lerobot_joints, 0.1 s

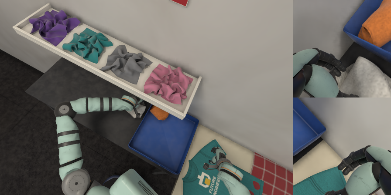R joints 114 99 -76 124 107 -84 81, 531 -283 958, 0 0 -100, 100 -1 0, 43, tips 12 11 105, 17 67 105, 3 67 105. L joints 108 74 -86 105 88 -66 75, 635 203 852, 0 0 -100, -99 14 0, 47, tips 12 -10 104, 18 -69 105, 3 -70 105. Torso joints 102. Base. Camera 246 61 1776, 45 12 -89, 46 -88 12
{"right_j1.pos": 114.3, "right_j2.pos": 98.8, "right_j3.pos": -75.6, "right_j4.pos": 124.0, "right_j5.pos": 107.1, "right_j6.pos": -84.5, "right_j7.pos": 80.7, "right_grip.pos": 53, "right_thumb_x.pos": 12.3, "right_thumb_y.pos": 11.4, "right_thumb_z.pos": 104.6, "right_index_x.pos": 17.4, "right_index_y.pos": 66.6, "right_index_z.pos": 105.1, "right_middle_x.pos": 3.2, "right_middle_y.pos": 66.8, "right_middle_z.pos": 105.3, "left_j1.pos": 108.3, "left_j2.pos": 73.7, "left_j3.pos": -86.3, "left_j4.pos": 104.7, "left_j5.pos": 87.8, "left_j6.pos": -66.1, "left_j7.pos": 75.1, "left_grip.pos": 58, "left_thumb_x.pos": 12.2, "left_thumb_y.pos": -9.8, "left_thumb_z.pos": 104.4, "left_index_x.pos": 17.8, "left_index_y.pos": -69.3, "left_index_z.pos": 105.2, "left_middle_x.pos": 3.3, "left_middle_y.pos": -69.6, "left_middle_z.pos": 105.1, "t1.pos": 102.3, "forward.pos": 0.0, "left.pos": 0.0, "turn_left.pos": 0.0}

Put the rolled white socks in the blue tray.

{"right_j1.pos": 114.3, "right_j2.pos": 98.8, "right_j3.pos": -75.6, "right_j4.pos": 124.0, "right_j5.pos": 107.1, "right_j6.pos": -84.4, "right_j7.pos": 80.7, "right_grip.pos": 53, "right_thumb_x.pos": 12.4, "right_thumb_y.pos": 11.2, "right_thumb_z.pos": 104.6, "right_index_x.pos": 17.4, "right_index_y.pos": 66.1, "right_index_z.pos": 105.1, "right_middle_x.pos": 3.2, "right_middle_y.pos": 66.1, "right_middle_z.pos": 104.8, "left_j1.pos": 108.9, "left_j2.pos": 73.4, "left_j3.pos": -86.2, "left_j4.pos": 103.7, "left_j5.pos": 90.2, "left_j6.pos": -66.8, "left_j7.pos": 73.3, "left_grip.pos": 61, "left_thumb_x.pos": 12.2, "left_thumb_y.pos": -7.8, "left_thumb_z.pos": 104.4, "left_index_x.pos": 17.8, "left_index_y.pos": -70.3, "left_index_z.pos": 105.3, "left_middle_x.pos": 3.3, "left_middle_y.pos": -70.6, "left_middle_z.pos": 105.1, "t1.pos": 102.4, "forward.pos": 0.1, "left.pos": -0.2, "turn_left.pos": 0.0}
